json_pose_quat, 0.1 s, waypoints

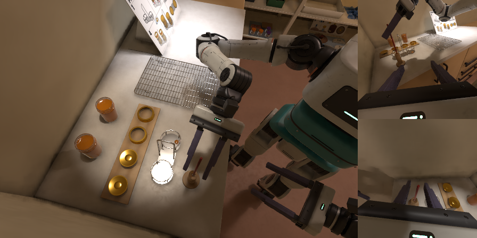R 537 -232 1110, 74 27 -62, 35 -94 0, 45. L 387 -74 1029, 10 -93 -36, -99 -11 -1, 92. Base. Camera 671 -191 1621, -36 -32 -88, -71 70 4
{"right": {"position": [0.537, -0.232, 1.110], "rotation": [0.077, -0.885, -0.159, -0.431], "gripper": 0.045}, "left": {"position": [0.387, -0.074, 1.029], "rotation": [0.375, 0.612, -0.554, 0.422], "gripper": 0.092}, "base": [0.000, 0.000, 0.000]}

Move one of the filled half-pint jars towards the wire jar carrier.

{"right": {"position": [0.509, -0.251, 1.143], "rotation": [0.076, -0.885, -0.158, -0.431]}, "left": {"position": [0.386, -0.086, 1.096]}}
